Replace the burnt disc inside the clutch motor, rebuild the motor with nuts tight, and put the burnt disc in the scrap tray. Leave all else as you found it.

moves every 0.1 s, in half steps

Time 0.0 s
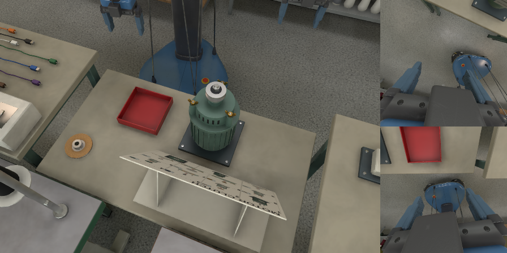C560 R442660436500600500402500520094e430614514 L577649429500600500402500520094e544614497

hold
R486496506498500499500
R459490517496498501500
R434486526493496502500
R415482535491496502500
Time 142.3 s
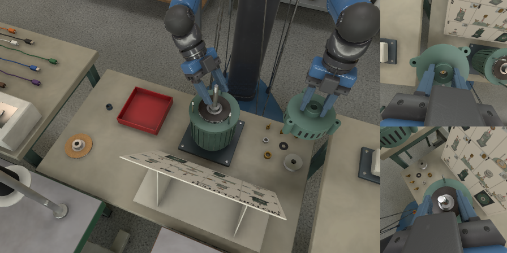C560 R514664370543577453426500432054e502620476 L573651349489597476409500541039e603619435

R499556502
R499554502
R499540502
R499524502
R501512502
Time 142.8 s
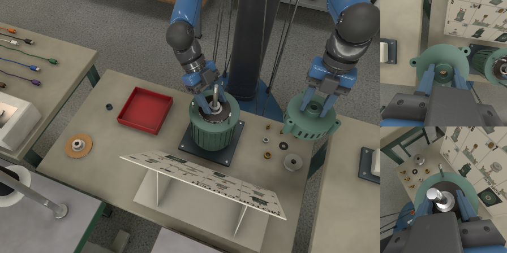C560 R514677370543577453426500432054e502620476 L573651349489597477409500541039e603619435

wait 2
R500498500500500500460
R500500500500500500460
R500500500500500500460
hold
R499498502500500500460
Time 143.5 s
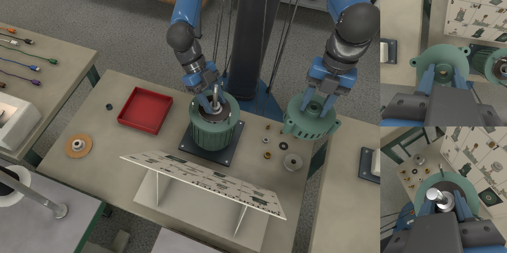C560 R514677370543577453426500432037e502620476 L573651349489597477409500541039e603619435

R499498502500500500463
hold
hold
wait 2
R500478500
R500456500
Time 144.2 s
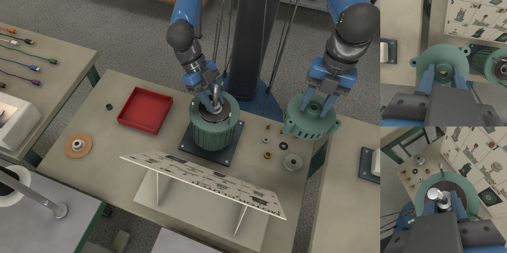C560 R514675370543577453426500432031e502620476 L573651349489597477409500541039e603619435

R500446500
R499440502
R500436500
R500438500
R500440500
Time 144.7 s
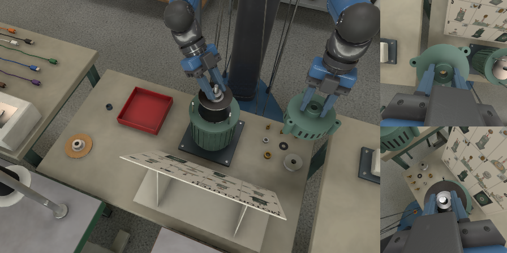C560 R514659370543577453426500432031e502620476 L573651349489597477409500541039e603619435

R500440500
R500444500
R497452503
R477472514498504499500
R454490528498510499500
